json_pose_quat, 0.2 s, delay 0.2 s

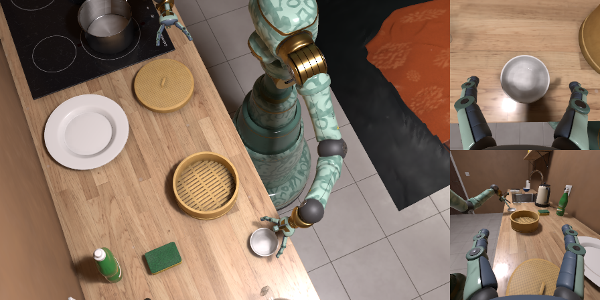R 337 -91 250, 16 98 -9, 99 -15 8, 83, tips 0 -49 96, 0 49 97. L 298 528 71, 63 -3 -77, -5 -100 0, 83, tips 0 58 92, 0 -57 92. Camera 595 822 1587, -17 -36 -92, -92 40 2
{"right": {"position": [0.337, -0.091, 0.250], "rotation": [0.417, -0.541, -0.501, -0.531], "gripper": 0.083, "thumb": [0.000, -0.049, 0.096], "index": [0.000, 0.049, 0.097]}, "left": {"position": [0.298, 0.528, 0.071], "rotation": [0.008, 0.941, -0.023, 0.336], "gripper": 0.083, "thumb": [0.000, 0.058, 0.092], "index": [0.000, -0.057, 0.092]}}

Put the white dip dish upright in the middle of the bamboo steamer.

{"right": {"rotation": [0.417, -0.541, -0.501, -0.532]}, "left": {"position": [0.309, 0.527, 0.033], "rotation": [0.005, 0.942, -0.024, 0.335], "thumb": [0.000, 0.058, 0.091], "index": [0.000, -0.058, 0.092]}}
